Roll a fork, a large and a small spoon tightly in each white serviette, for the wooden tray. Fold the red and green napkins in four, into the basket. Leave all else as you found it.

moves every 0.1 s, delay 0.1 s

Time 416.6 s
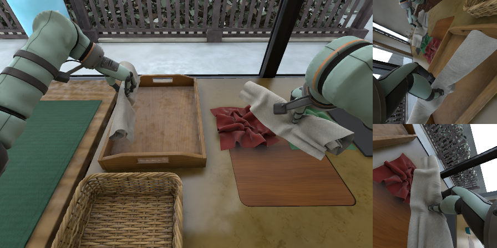C545 R570573328526597496516500599000t518545603i517560605m504541607e614562274 L461578363501597526400500502001t512473605i519461605m504459605e423557287 E500524

hold
hold
L500497497
hold
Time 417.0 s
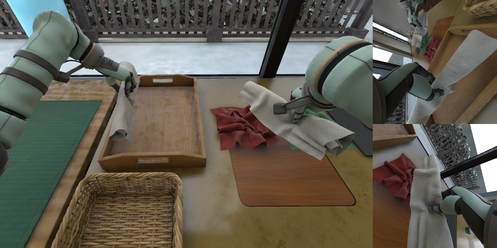C545 R570573328526597496516500599000t518545603i517560605m504541607e614562274 L461578362501597526400500502001t512473605i519461605m504459605e423558287 E500524

L500498498
hold
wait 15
L498502498498500500500
L495506499495500500500
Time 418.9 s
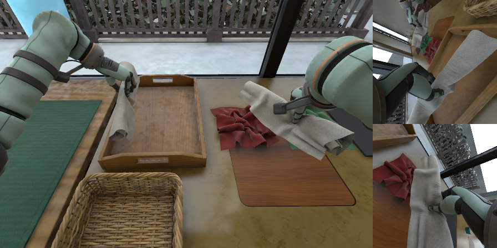C545 R570573328526597496516500599000t518545603i517560605m504541607e614562274 L461578362501597525400500502001t512473605i519461605m504459605e423557287 E500524

L494508500494500500500
L495507499494500500500
L496508499494500501500
L496508499494500501500
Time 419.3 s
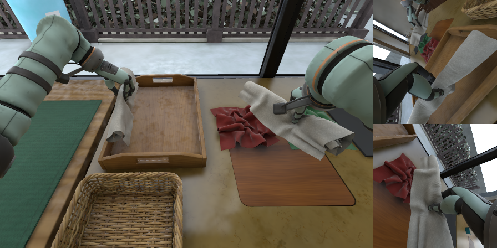C545 R570573328526597496516500599000t518545603i517560605m504541607e614562274 L459582363501599516400500502001t512473605i519461605m504459605e428555289 E500524

L498508498495499500500
L501508498497499500500
L501509498497500501500
L502509497497500501500
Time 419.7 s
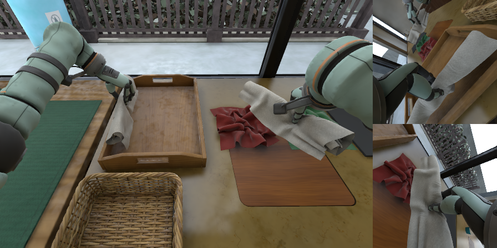C545 R570573328526597496516500599000t518545603i517560605m504541607e614562274 L458587363500600509400500501001t512473605i519461605m504459605e434552290 E500524

L505508496
L508506496
L508506496500499500500
L508506496
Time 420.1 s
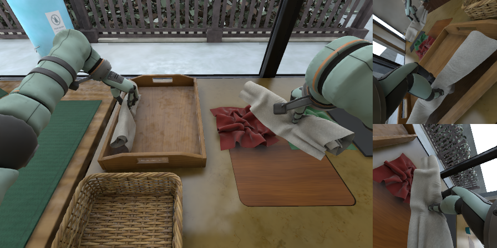C545 R570573328526597496516500599000t518545603i517560605m504541607e614562274 L460592364500600507400500501001t512473605i519461605m504459605e437552291 E500524

L509505496
L509505496
L509504496501499500500
L509504495
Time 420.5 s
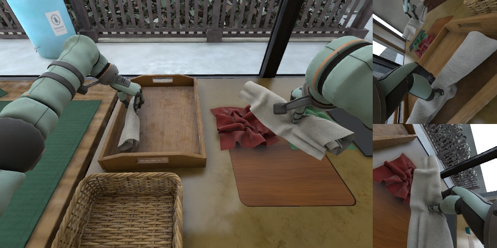C545 R570573328526597496516500599000t518545603i517560605m505541607e614562274 L464595364500600507400500500001t512473605i519461605m504459605e438555291 E500524

L508503496501500499500
L508503496
L509502496501500500500
L508502496
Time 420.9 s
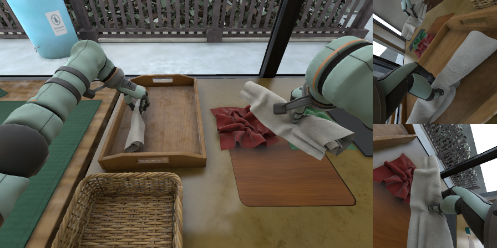C545 R570573328526597496516500599000t518545603i517560605m504541607e614562274 L468597364500600508400500500001t512473605i519461605m504459605e438558291 E500524

L505501496
hold
hold
hold
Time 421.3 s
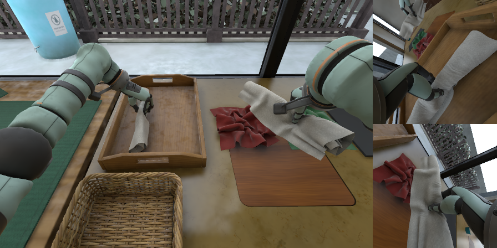C545 R570573328526597496516500599000t518545603i517560605m505541607e614562274 L470599364500600508400500500001t512473605i519461605m504459605e439558291 E500524

hold
hold
L499497495
hold
hold
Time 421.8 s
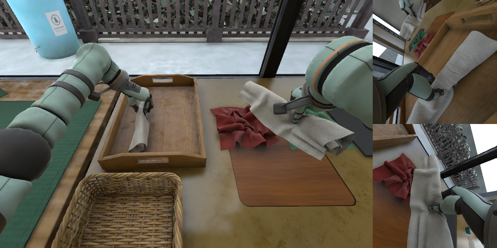C545 R570573328526597496516500599000t518545603i517560605m504541607e614562274 L470598364500600508400500500001t512473605i519461605m504459605e438559290 E500524

hold
L500498496
L501499496
L503501497
L504502497
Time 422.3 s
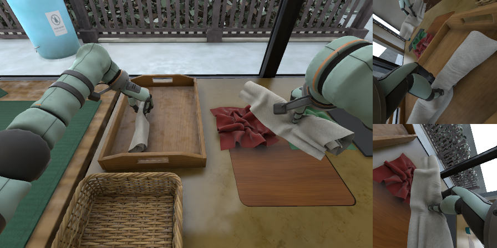C545 R570573328526597496516500599000t518545603i517560605m505541607e614562274 L470599364500600508400500500001t512473605i519461605m504459605e438559290 E500524

L504501496
L504501496
L503502496
L502501496
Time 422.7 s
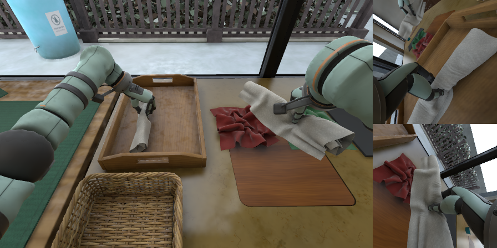C545 R570573328526597496516500599000t518545603i517560605m504541607e614562274 L472600364500600508400500500001t512473605i519461605m504459606e439560290 E500524

L501501497
L501501497
L501501496
L501501496
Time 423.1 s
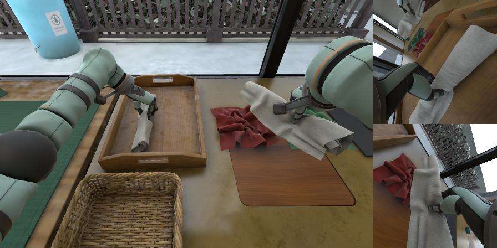C545 R570573328526597496516500599000t518545603i517560605m505541607e614562274 L473602364500600508400500500001t511473605i519461604m504459606e440560291 E500524

hold
hold
hold
hold
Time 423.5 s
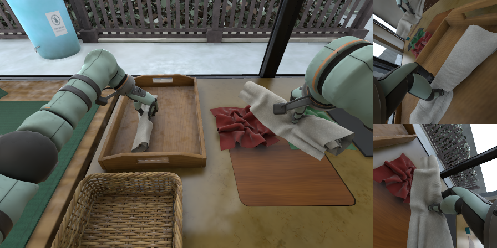C545 R570573328526597496516500599000t518545603i517560605m505541607e614562274 L473602364500600508400500500001t511473604i519461604m504459606e440560291 E500524

hold
hold
Lt502489497i498504498m500502498
Lt502501499i500489502m499491500
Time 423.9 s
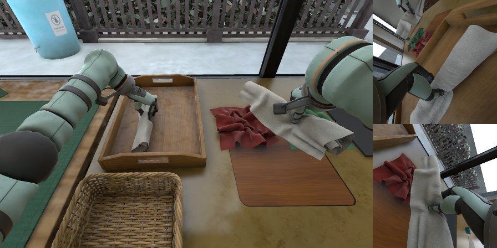C545 R570573328526597496516500599000t518545603i517560605m505541607e614562274 L474602364500600508400500500001t511473604i519461605m504458606e440560291 E500524

Lt502513500i501478502m499476502
L500499497t501518500i500476501m500477500
Lt500517500i499482499m500485499
Lt500509500i499488499m501492498
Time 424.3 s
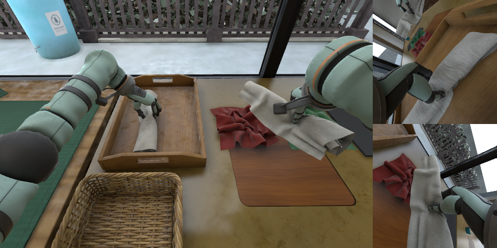C545 R570573328526597496516500599000t518545603i517560605m505541607e614562274 L474603364500600508400500500034t513485604i518440606m503437606e441560291 E500524

Lt500503500
Lm500497500
L499498496i500499500
hold
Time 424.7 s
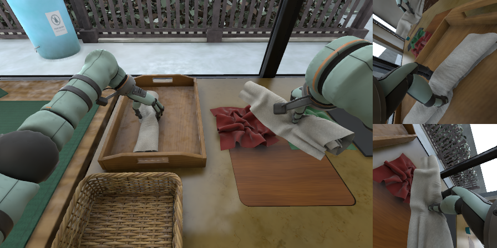C545 R570573328526597496516500599000t518545603i517560605m505541607e614562274 L474603364500600508400500500046t512490604i518431606m503432605e441560291 E500524

hold
hold
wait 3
L500497496
hold
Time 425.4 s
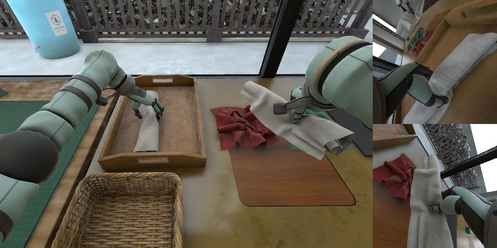C545 R570573328526597496516500599000t518545603i517560605m505541607e614562274 L474603364500600508400500500046t512490604i518431606m503432605e441560291 E500524

hold
hold
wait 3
L499496496501500500500
L499493495
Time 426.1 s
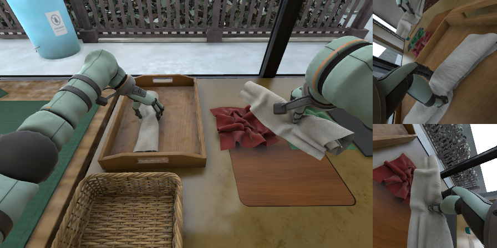C545 R570573328526597496516500599000t518545603i517560605m505541607e614562274 L474602364500600509400500500046t512490604i518431606m503431605e440561290 E500524

L499492496501500500500
L500492496501500500500
L500489496502500499500
L499487495503499499500
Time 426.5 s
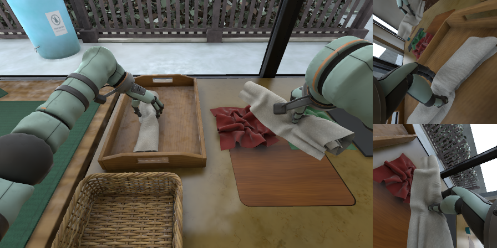C545 R570573328526597496516500599000t518545603i517560605m505541607e614562274 L474599363500599511400500500046t512490604i518431606m503431605e437561290 E500524

L498486495503499500500
L498485495503499500500
L499485495503499500500
L499485495503500500500
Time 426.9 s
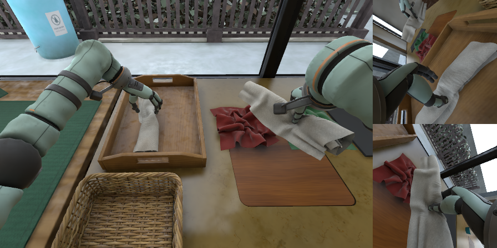C545 R570573328526597496516500599000t518545603i517560605m505541607e614562274 L473593362499599516400500498046t512490604i518431606m503431605e432563289 E500524

L499488496502500500500
hold
hold
hold
hold
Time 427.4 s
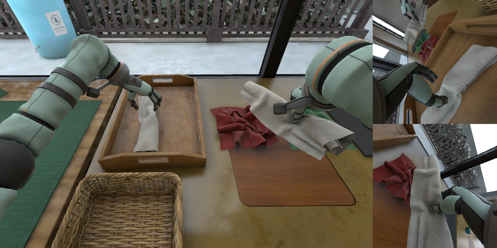C545 R570573328526597496516500599000t518545603i517560605m505541607e614562274 L473591362499599517400500498046t512490604i518431606m503431605e430563288 E500524

hold
L500498499
hold
hold
L498497497501499500500t500499500m500501500
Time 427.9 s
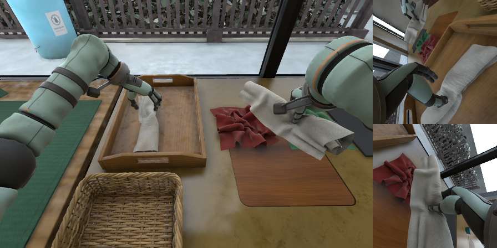C545 R570573328526597496516500599000t518545603i517560605m505541607e614562274 L473591362499599517400500498046t512490604i518431606m503431605e431563288 E500524

L494488492501495500500t500494500i500505500m500505500
L489478486501491500500
L487474482502489500500i500505500m500504500
L487474481502489499500t500497500
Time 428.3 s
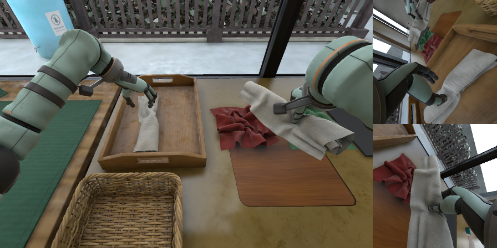C545 R570573328526597496516500599000t518545603i517560605m505541607e614562274 L469583357497598519401499486037t513485604i518436606m503436605e421564285 E500524

L487474482501489499500t501493499i500505499m500503499
L488476482500488500500t500499500i500502500m500501500
L489482478499486499500t500501500i500499500e475493488
L490489473498484498500i500498500
